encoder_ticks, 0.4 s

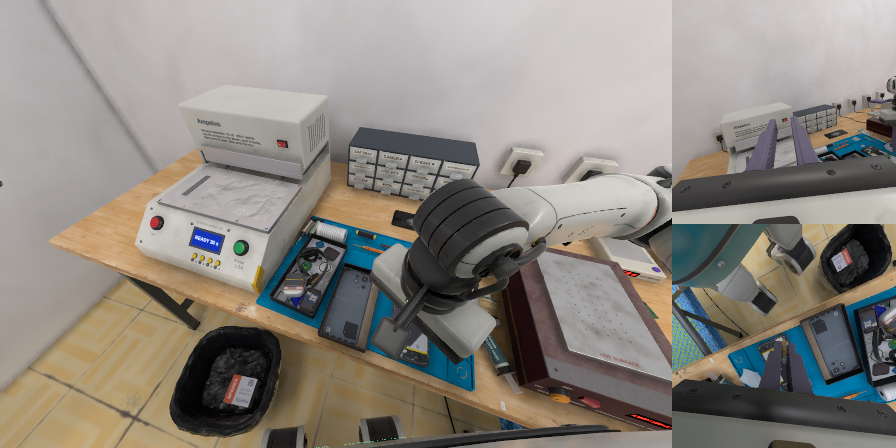R joints 83 37 -79 140 -89 99 -20, 263 -120 94, 0 0 -100, 84 55 0, 9. L joints 57 129 -71 126 30 47 -114, 377 345 354, 73 -68 1, -68 -73 0, 24. Torso joints 261. Base. Head -5 46. Camera 150 -7 482, 69 -6 -72, -9 -100 0
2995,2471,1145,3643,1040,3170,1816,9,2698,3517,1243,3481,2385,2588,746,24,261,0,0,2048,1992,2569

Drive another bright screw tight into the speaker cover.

2980,2475,1142,3646,1022,3168,1189,0,2701,3513,1231,3481,2384,2588,736,24,266,0,0,2048,1992,2568
